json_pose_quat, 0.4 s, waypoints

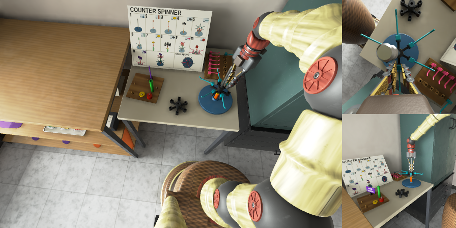R 540 41 121, -13 10 -99, 73 68 -2, 13. Base. Camera 35 206 734, 41 10 -91, 24 -97 0
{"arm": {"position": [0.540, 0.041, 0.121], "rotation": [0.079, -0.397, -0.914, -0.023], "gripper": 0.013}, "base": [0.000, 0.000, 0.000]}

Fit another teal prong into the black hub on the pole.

{"arm": {"position": [0.548, 0.051, 0.121], "rotation": [0.081, -0.256, -0.963, -0.013], "gripper": 0.000}}
